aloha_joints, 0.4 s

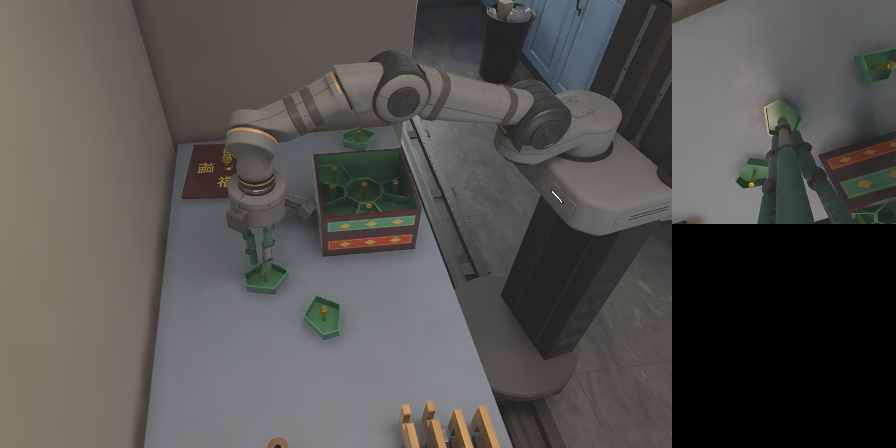R joints -11 15 62 50 -22 77 -38, 728 -6 74, 5 0 -100, 22 -98 2, 21. Torso joints 743. Base. Camera 792 654 856, -22 -65 -73, -95 31 0
[-0.193, 0.261, 1.083, 0.869, -0.380, 1.343, -0.670, 0.16, 0.743, 0.000, 0.000, 0.000]

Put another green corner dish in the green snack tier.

[-0.100, 0.139, 1.205, 0.635, -0.452, 1.551, -0.720, 0.22, 0.743, 0.000, 0.000, 0.000]
